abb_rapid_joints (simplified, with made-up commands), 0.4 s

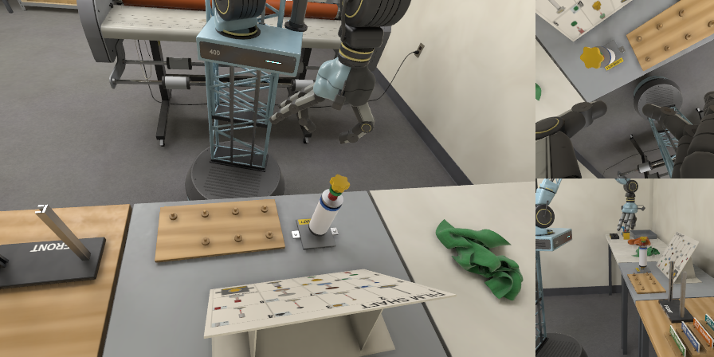R joints -44 22 -14 112 8 48 131, 558 314 310, 0 0 -100, -26 -97 0, 56, tips 0 -41 164, 30 124 157, 0 39 166, -30 125 157. Torso joints 580. Base. Camera 1073 194 701, -66 0 -75, -13 99 11
MoveAbsJ [-44.0,21.9,-14.4,111.5,7.5,47.5,130.6], v10, fine, tool0;
g_MoveTo 56.1;
Set_thumb [0.0,-40.5,164.1];
Set_index [30.3,124.5,156.7];
Set_middle [0.0,38.9,166.1];
Set_ring [-30.3,124.5,157.1];
Set_torso [579.7];
Set_base [0.0,0.0,0.0];

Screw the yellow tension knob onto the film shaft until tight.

Stop;
